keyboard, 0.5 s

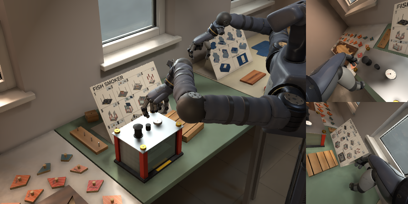R 229 729 1611, 0 100 0, -100 0 9, 56, tips 14 11 124, 24 82 126, 6 82 125, -10 40 66, -22 39 59. L 3 771 1167, 0 100 1, 96 0 28, 60, tips 15 -10 124, 23 -84 125, 6 -85 125, -10 -40 66, -21 -39 59. Base. Camera 1062, -1 53 85, 100 1 0

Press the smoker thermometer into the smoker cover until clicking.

R> x1 L> a5 r76 s87 q1 x1
